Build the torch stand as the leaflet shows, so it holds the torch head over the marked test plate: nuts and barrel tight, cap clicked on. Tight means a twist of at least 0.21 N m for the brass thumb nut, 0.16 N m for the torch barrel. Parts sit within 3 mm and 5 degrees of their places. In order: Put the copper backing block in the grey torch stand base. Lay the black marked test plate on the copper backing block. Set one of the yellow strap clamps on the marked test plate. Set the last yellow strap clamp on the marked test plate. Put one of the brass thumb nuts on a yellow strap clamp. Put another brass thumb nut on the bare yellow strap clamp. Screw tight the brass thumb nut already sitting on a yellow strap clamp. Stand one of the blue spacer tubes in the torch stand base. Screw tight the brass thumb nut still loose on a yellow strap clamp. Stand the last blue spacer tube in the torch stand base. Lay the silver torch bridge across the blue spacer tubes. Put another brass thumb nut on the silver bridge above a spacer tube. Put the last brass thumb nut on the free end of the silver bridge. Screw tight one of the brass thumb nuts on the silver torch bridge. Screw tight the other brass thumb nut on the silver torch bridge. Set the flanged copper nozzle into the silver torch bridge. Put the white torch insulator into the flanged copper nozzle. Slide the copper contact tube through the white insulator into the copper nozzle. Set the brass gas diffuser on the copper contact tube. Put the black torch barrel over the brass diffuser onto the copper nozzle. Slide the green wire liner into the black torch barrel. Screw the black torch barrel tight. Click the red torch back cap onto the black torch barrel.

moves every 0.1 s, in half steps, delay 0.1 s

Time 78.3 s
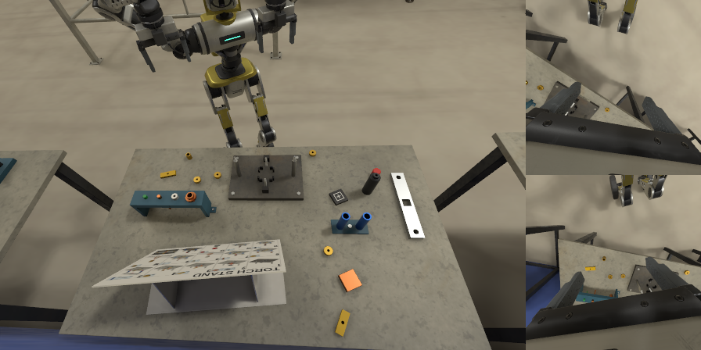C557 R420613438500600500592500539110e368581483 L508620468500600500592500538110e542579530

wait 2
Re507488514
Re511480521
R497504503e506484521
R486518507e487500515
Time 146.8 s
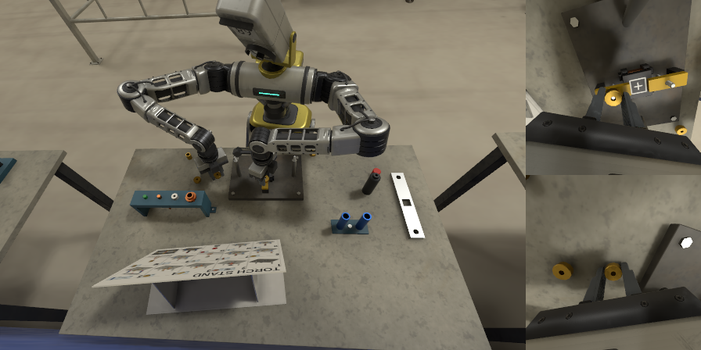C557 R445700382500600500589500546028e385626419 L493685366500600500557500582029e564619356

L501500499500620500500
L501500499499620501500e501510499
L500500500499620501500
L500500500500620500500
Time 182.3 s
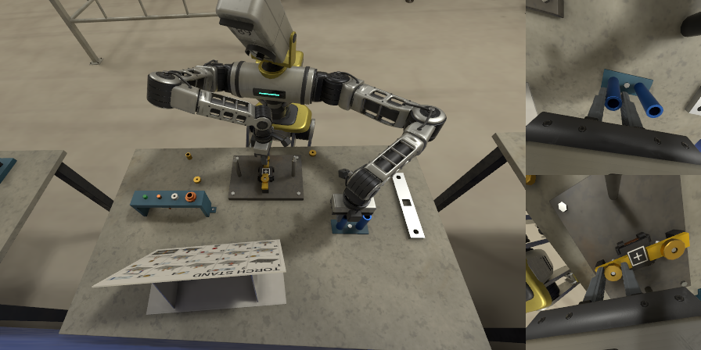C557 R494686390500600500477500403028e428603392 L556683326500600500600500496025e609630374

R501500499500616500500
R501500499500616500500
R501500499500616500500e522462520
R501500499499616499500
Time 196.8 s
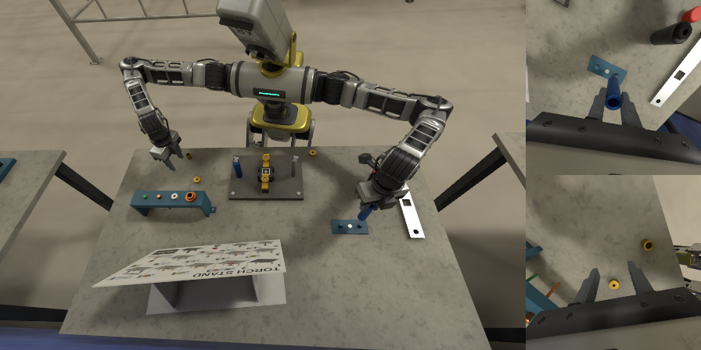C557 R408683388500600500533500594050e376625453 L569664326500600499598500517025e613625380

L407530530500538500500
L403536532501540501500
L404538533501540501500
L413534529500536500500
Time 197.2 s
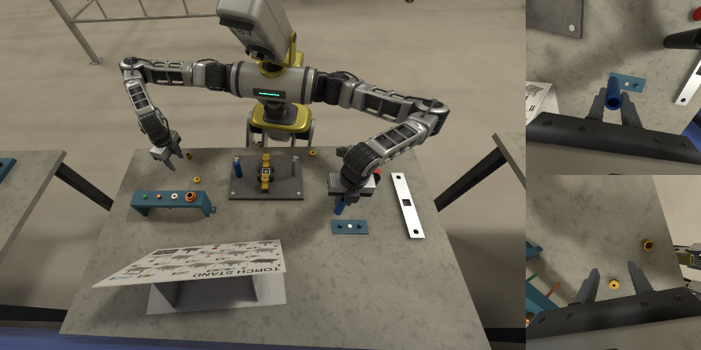C557 R408683388500600500533500594050e376625453 L549667333501600500599499489025e607624373

L436526521499526501500e470498476
L461516514500516503500e482498487
L481506507501508501500e488498492
Le497498497
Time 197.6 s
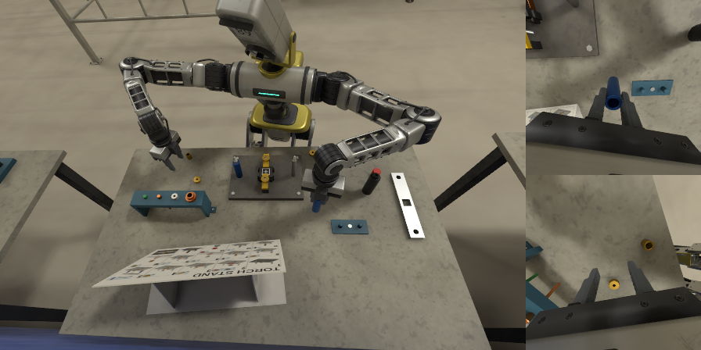C557 R408683388500600500533500594050e376625453 L535672338500600500595500469025e600624368

hold
hold
hold
R500492500 L500492500
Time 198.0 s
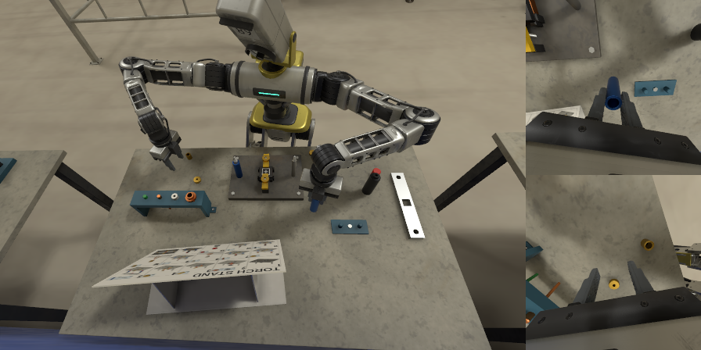C557 R408683388500600500533500594050e376625453 L534673338500600500595500468025e600624367

R500478500e500486500 L500478500e501480501
R500464500e500470500 L500462500e501464501
R500454500e500460500 L500452500e500456500
R500452500e500458500 L500452500e500458500
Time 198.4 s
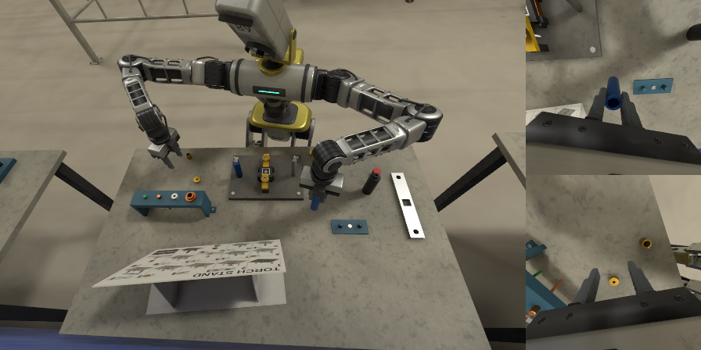C557 R408679388500600500533500594050e376622453 L534669338500600500595500468025e600620368

R500458500e500458500 L500456500e501458501
R500462500e500460500 L501460501e501460501
R500464500e500462500 L500464500e501462501
R500462500e500464500 L500464500e500464500
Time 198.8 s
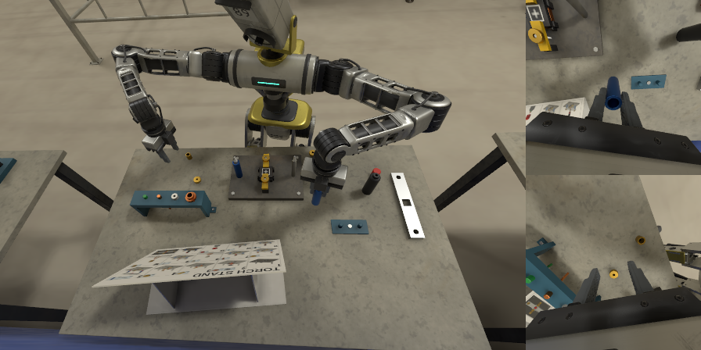C557 R408669388500600500533500594050e376613453 L534658338500600500595500468025e600611368

R500466500e500464500 L500466500e500466500
R500466500e500464500 L500466500e501466501
R500466500e500466500 L500466500e501466501
R500466500e499468499 L500466500e500466500
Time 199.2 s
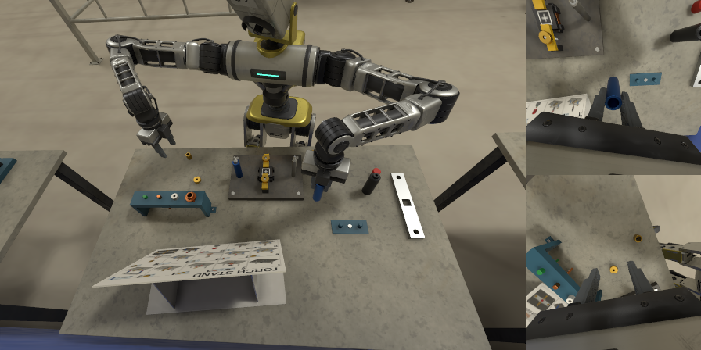C557 R408661388500600500533500594050e376605453 L534651338500600500595500468025e600603368

R500466500e499464499 L500464500e501464499
R500470500e500460500 L500470500e503462500
R500484500e500472500 L500484500e500472500
Le500490500
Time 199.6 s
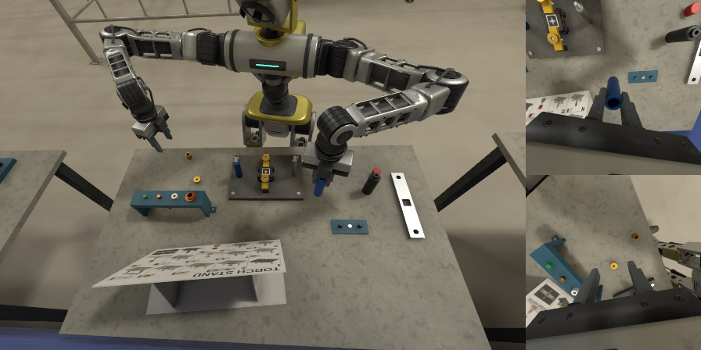C557 R408654388500600500533500594050e376597453 L534644338500600500595500468025e600596368

hold
L500498500
hold
hold
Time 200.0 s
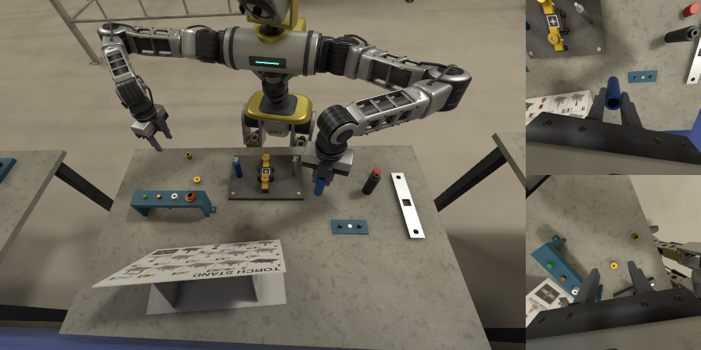C557 R408653388500600500533500594050e376596453 L534643338500600500595500468025e600594368

B495500505
B482500518
L503498503 B466499535
R503496505 B454498548
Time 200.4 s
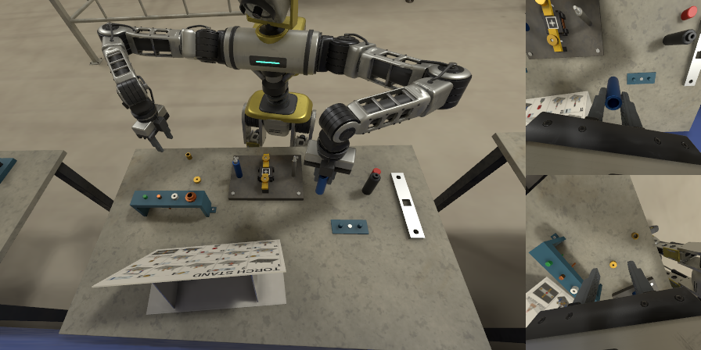C557 R409653387500600500532500595050e377596453 L536643339500600501595500469025e602594372

B449498552
R500500500 B452498548
B463498538
B479499522
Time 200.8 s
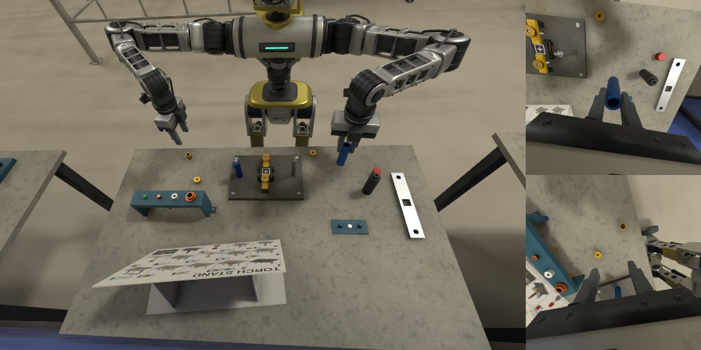C557 R424653395500600500517500599050e382596454 L557643367500600500599500484025e617594407

hold
R498502496 L497502495
hold
hold
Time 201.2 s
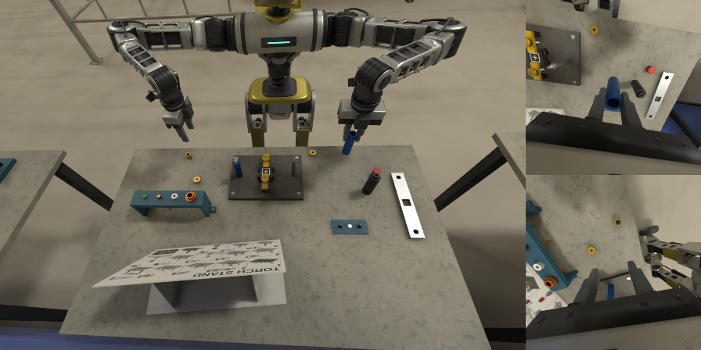C557 R428653397500600500513500599050e383596454 L562643375500600500599500488025e619594417

L501498501
hold
hold
hold
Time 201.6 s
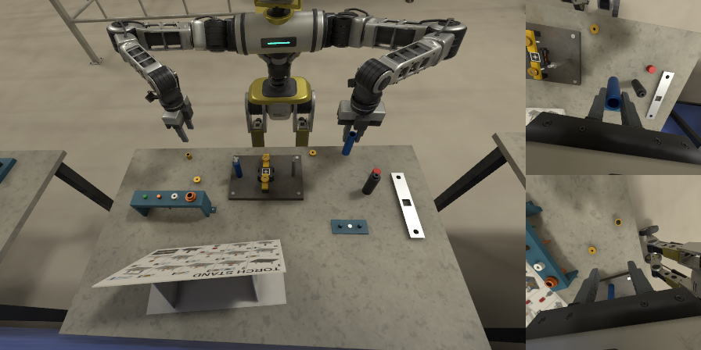C557 R427653397500600500513500599050e383596454 L561643374500600500599500488025e619594416

R500500497500488500500 L489492501500502500500
R498504490500470500500 L472486502500508500500
R497522479500444500500 L441492504500516500500
R495542472500422500500 L411504507500522500500
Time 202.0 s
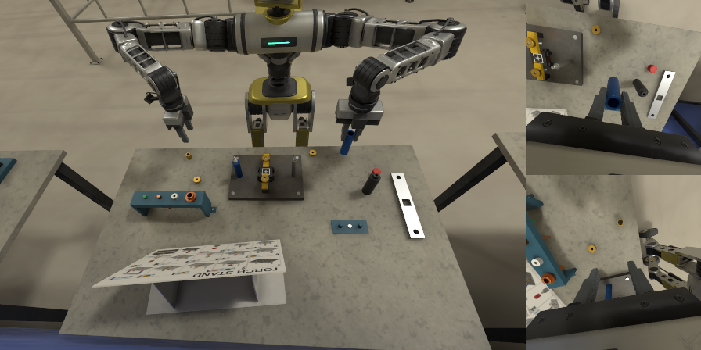C557 R427653397500600500507500600050e383596454 L560642374500600500599500487025e618593415

R494558468500408500500 L391514508500526500500
R494564465500402500500 L387516507500528500500e420492445
R495564466500402500500 L390516507500526500500e418494451
R495564466499402499500 L400514508499524501500e422498461
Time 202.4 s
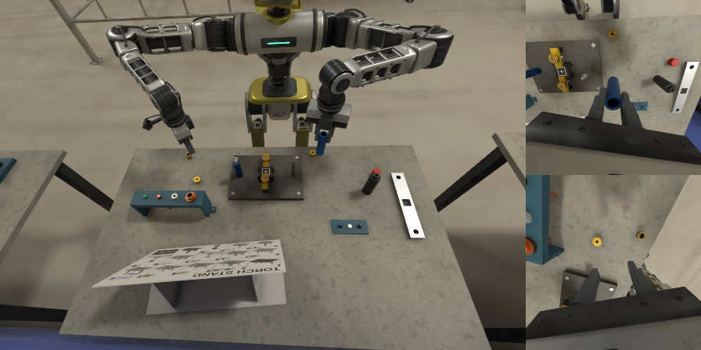C557 R426663391500600500451500587050e385597447 L540643376501600500595500470025e603592404

R495566466497400500500 L425512506499518501500
R495566466497402500500 L452506503499512501500
R497568468500406500500 L477502501
R495568472500416500500
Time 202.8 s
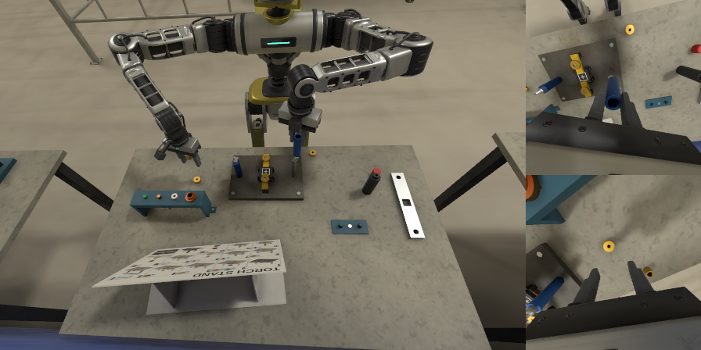C557 R425677383500600500405500532050e388600439 L522646377501600500590499456025e590592398

R497558482499442499500
R498542490497470500500
R498520496
R500506500500498500500
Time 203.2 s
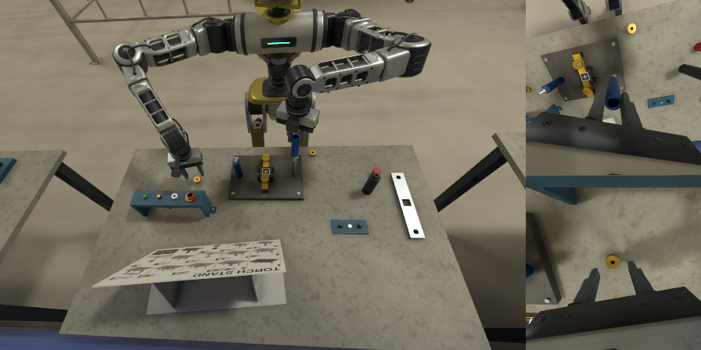C557 R424691378500600500402500479050e391604433 L520646377500600500589500454025e589592398

hold
R500500500
hold
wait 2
L500510500
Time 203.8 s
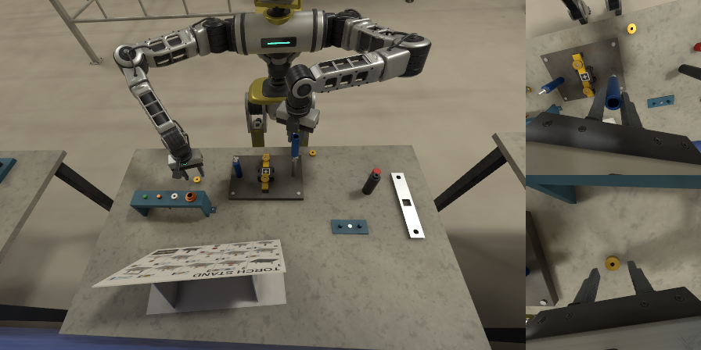C557 R424692378500600500402500478050e391604433 L520646377500600500589500454025e589592398

L500520500
L500532500
L500536500
L500538500
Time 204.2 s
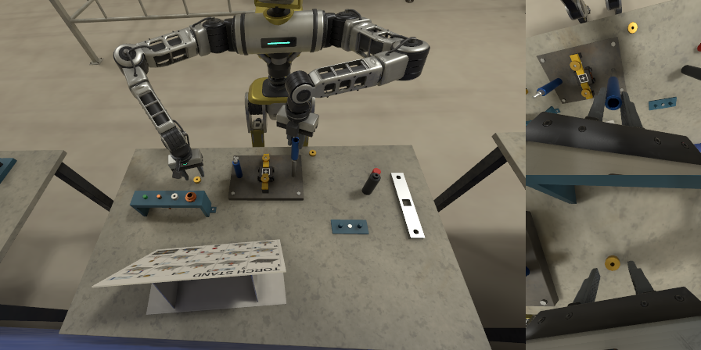C557 R424692378500600500402500478050e391604433 L520651377500600500589500454025e589594397

L500540500
L500560500
L501580501
L500588500
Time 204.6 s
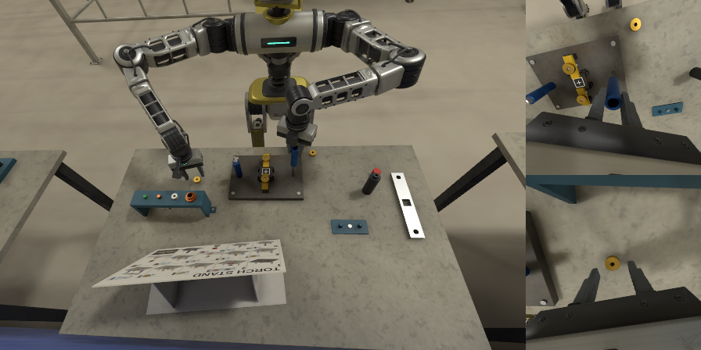C557 R424692378500600500402500478050e391604433 L520660377500600500589500454025e589599396

L500582500
L500560503e494524498
L500536500
L500514500
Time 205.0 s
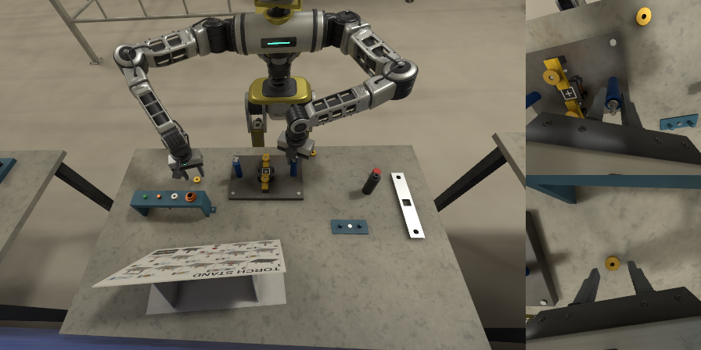C557 R424692378500600500402500478050e391604433 L520677377500600500589500454025e588608395

hold
hold
L500500500500500500510
hold
hold
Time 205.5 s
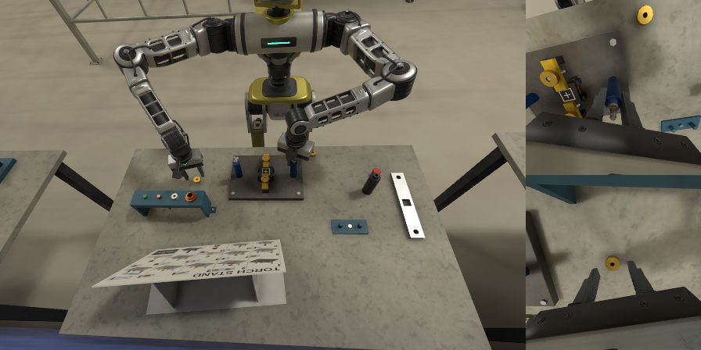C557 R424692378500600500402500478050e391604433 L520679377500600500589500454025e588608395

hold
L500490500
L500474500
L500446500
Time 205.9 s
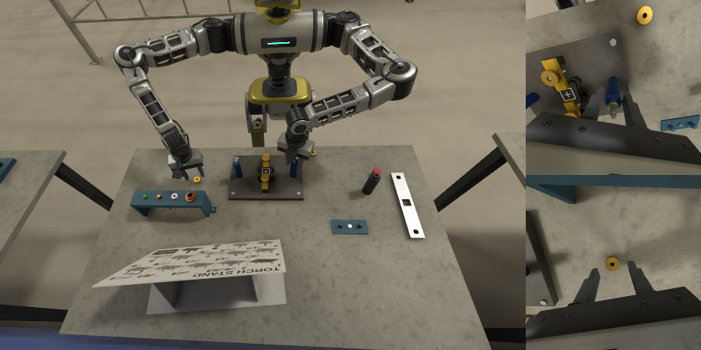C557 R424692378500600500402500478050e391604433 L520678377500600500589500454035e588608395

L500412500
L507394498500494500500
L521396494500480500500
L542422486503454500531
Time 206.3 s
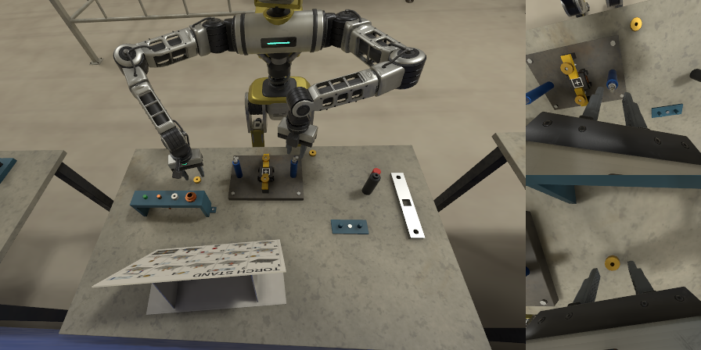C557 R424692378500600500402500478050e391604433 L521662377500600499590500456035e590600396

L568460477503428500500e550478525
L586494469500410500500e559488530
L594514469500402500500
L594522469500398500500
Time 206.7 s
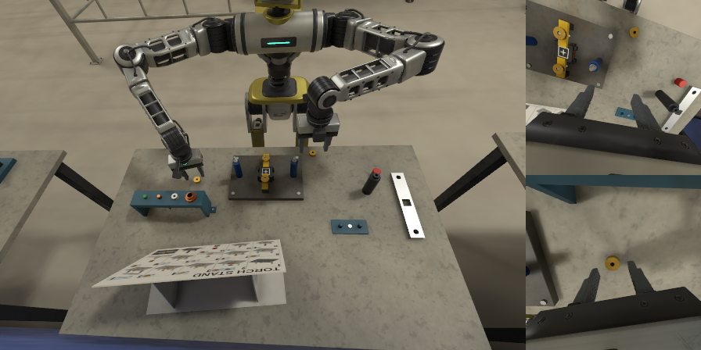C557 R424692378500600500402500478050e391604433 L536652372500600500599500512066e600594402

L594526469500398500500
L596524470501398499500
L596524470501398499500
L594524469499398499500e537506533
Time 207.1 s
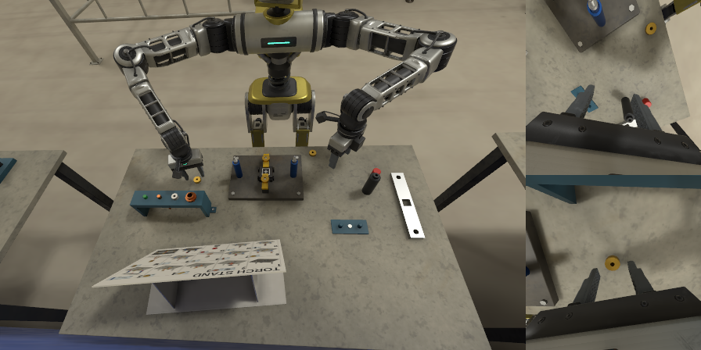C557 R424692378500600500402500478050e391604433 L557657365500600501564500577066e612597409

L594524469499398499500
L594522469500398500500
L596524470500398500500
L594524469500398500500
